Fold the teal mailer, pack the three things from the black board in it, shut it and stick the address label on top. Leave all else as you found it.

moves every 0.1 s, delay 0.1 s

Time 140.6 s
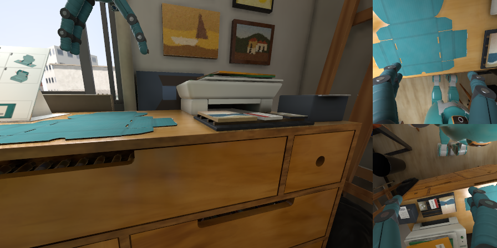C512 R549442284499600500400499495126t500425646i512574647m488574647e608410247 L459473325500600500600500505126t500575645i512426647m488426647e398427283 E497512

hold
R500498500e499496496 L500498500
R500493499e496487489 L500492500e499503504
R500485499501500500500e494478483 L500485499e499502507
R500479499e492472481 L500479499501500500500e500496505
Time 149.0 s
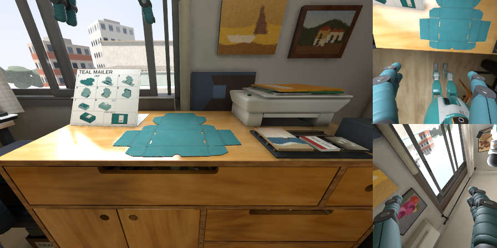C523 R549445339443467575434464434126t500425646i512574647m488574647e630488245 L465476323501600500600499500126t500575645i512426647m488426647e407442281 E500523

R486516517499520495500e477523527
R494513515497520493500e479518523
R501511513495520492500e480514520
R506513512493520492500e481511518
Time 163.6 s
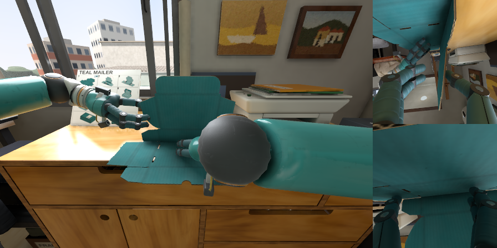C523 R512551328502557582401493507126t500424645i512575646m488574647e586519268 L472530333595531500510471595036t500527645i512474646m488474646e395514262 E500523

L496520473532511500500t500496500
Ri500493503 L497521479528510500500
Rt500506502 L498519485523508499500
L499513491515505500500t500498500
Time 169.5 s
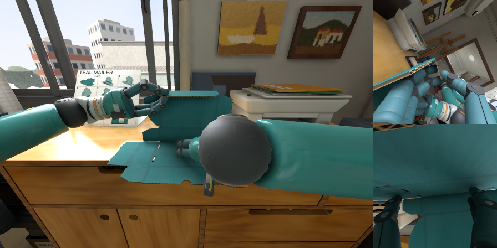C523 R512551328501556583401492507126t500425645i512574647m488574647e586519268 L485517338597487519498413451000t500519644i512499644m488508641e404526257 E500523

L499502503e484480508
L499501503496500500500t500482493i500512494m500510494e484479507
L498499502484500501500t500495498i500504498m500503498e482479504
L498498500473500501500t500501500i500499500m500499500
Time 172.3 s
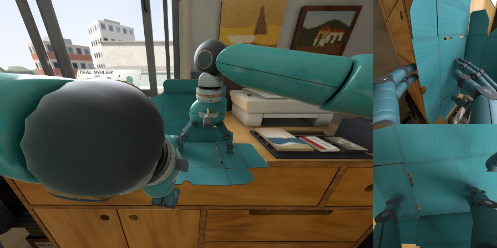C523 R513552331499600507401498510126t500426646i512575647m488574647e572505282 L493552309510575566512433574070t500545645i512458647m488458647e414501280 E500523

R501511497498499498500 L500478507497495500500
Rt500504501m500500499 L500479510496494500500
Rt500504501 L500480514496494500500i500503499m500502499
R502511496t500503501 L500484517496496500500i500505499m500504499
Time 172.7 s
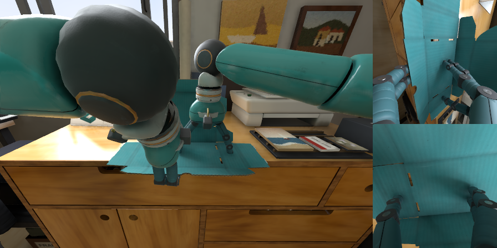C523 R512552331499600507401498510126t500426646i512574647m488574647e572505282 L493543312505578563506437578074t500545645i512453647m488454647e416497283 E500523

Rm500501500 L501488520495498500500i500507499m500506499
Rt500503501i500484504 L501493522495499500500i500509499m500508499
L501497524496499500500i500510499
Rt500503501 L500502524497499500500i500511500m500509500
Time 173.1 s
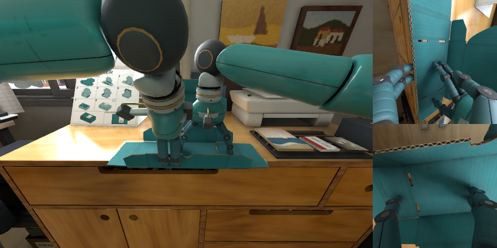C523 R512552331498600507401498510126t500425646i512574647m488575646e572505282 L493538320502582557503443582075t500544645i512452646m488452646e417492285 E500523

L500505522497500500500m500509500
L500507517497500500500i500510500m500509500
Rt500502501 L500506511i500509500
Li500508500
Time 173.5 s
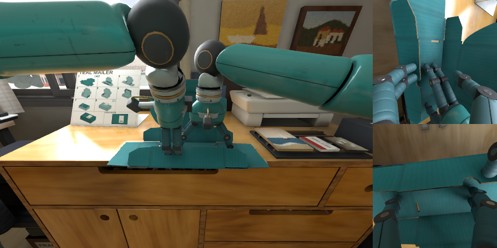C523 R512552331499600507401498510126t500425646i512574646m488575646e572505282 L493540328502585552503448585069t500545645i512458646m488459646e418491286 E500523

Ri500484505 Lm500504501
Li500506500m500503501
L500502498502500500500i500505500
L500498486504500500500m500502500
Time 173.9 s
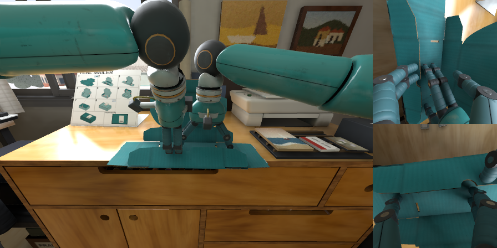C523 R512552331498600507401498510126t500425646i512574646m488575646e572505282 L493540328502585552503448585068t500545645i512460646m488459647e418491286 E500523

L497497474505500500500i500502500m500501500
Ri500484506 L489503469503501499500m500498500
L476510471500503496500i500497501m500496500
L458515479496505492500i500497501
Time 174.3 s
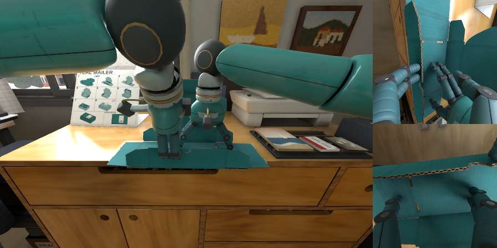C523 R512552331498600507401498510126t500425646i512574647m488575646e572505282 L490539318504582557503443582066t500545645i512463646m488461647e410493283 E500523

L445517490493506490500i500495500m500497500
Ri500484505 L440518504491507489500
L450513517492506491500
L473501525496503495500i500498500
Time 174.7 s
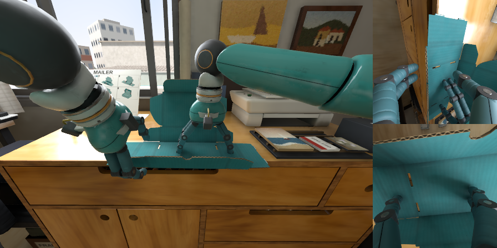C523 R513552331498600507401498510126t500425646i512574647m488575646e572505282 L467546316521586547503451587070t500545645i512458647m488457647e383487266 E500523

L496492527
L508489525
Ri500484504 L513488523
L519489517
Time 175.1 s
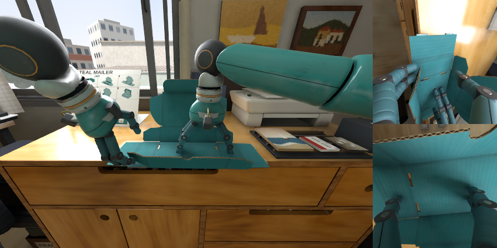C523 R512552331498600507401498510126t500425646i512574647m488575646e572505282 L465544325524586545503453588071t500545645i512457647m488455647e384485267 E500523

Ri500485504 L523490511m500503500
L526492505
Rt500502500 L527495500m500503500
L526499494
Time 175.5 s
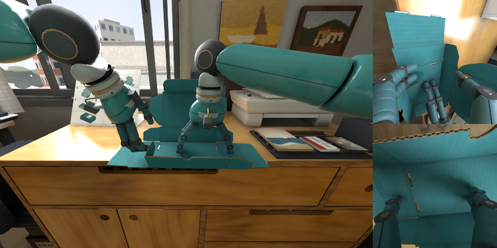C523 R512552331498600507401498510126t500425646i512574647m488575646e572505282 L476539330524586545503453588071t500545645i512457647m488457647e394485276 E500523

L523502491
Rt500502501 L517505489
L512505490
Rt500503502 L506503495
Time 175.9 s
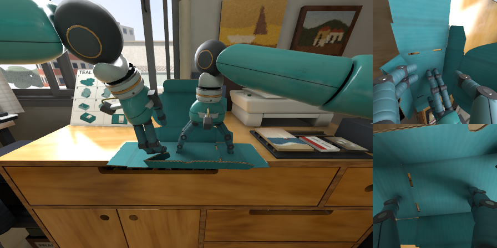C523 R512552331498600507401497510126t500425645i512574647m488575646e572505282 L484539326524586545503453588070t500545645i512457647m488459647e399488279 E500523

Rt500504502 L499499501m500499500
L490491508
Rt500504502 L483483512m500498500
L481476511
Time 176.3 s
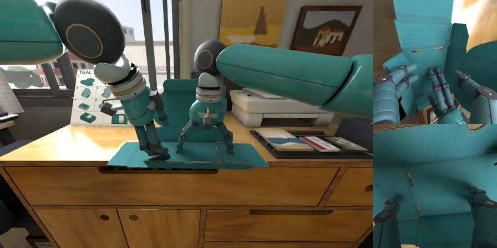C523 R512552331498600507401498510126t500425646i512574646m488575646e572505282 L483537327524586545503453588070t500545645i512457647m488459647e397485278 E500523

L483476508
L491485504
L497495502
hold
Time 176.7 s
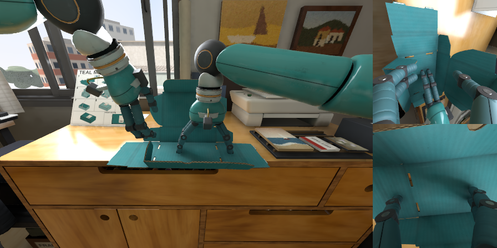C523 R512552331499600507401498510126t500425646i512574646m488575646e572505282 L477529330524586545503453588070t500545645i512457647m488457647e393480277 E500523

L500500501
L500500501
Rt500503501
Ri500485505
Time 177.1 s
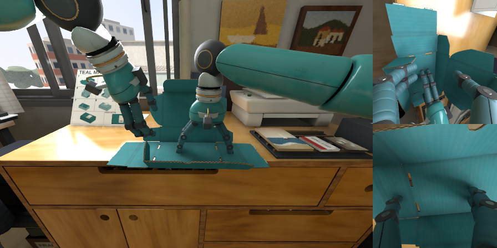C523 R512552331499600507401498510126t500425646i512574646m488575646e572505282 L477529330524586545503453588070t500545645i512457647m488457647e393480277 E500523

hold
L501500500
Rt500502501
hold
L500501500
hold
L499501501499500499500
L490505505493495492500
Rt500502500 L479510511485490482500
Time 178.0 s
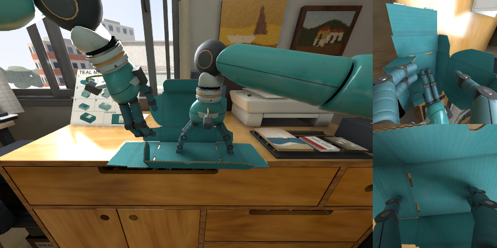C523 R512552331498600507401498510126t500425646i512574647m488575646e572505282 L477529330524586545503453588070t500545645i512457647m488457647e393480277 E500523

L472513515480487477500
Rt500501500 L472513517479486476500
L478515521480486475500
L485519525480486475500
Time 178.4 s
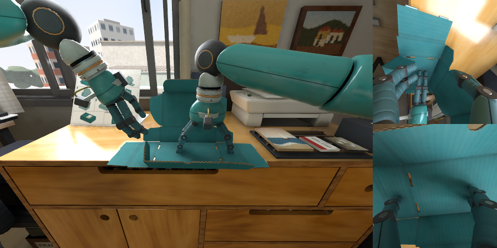C523 R512552331498600507401498510126t500425645i512574647m488575646e572505282 L466534336547585525473487595071t500545645i512457647m488457647e385486268 E500523

L498523523479487476500
Rt500502501 L511524518480487477500
L519521510482487479500
Rt500503502 L521514502484489482500
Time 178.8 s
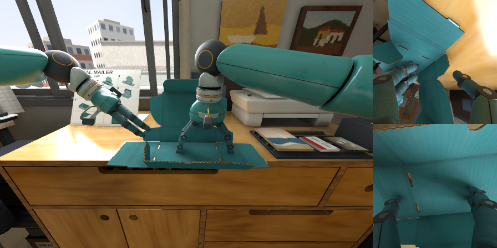C523 R512552331498600507401498510126t500425645i512574647m488575646e572505282 L467544344571569513457529586071t500545645i512457647m488457647e393499270 E500523

L514503491489494487500
L505493481494498492500
Rt500503501 L503488477495500494500
L507487478494501493500
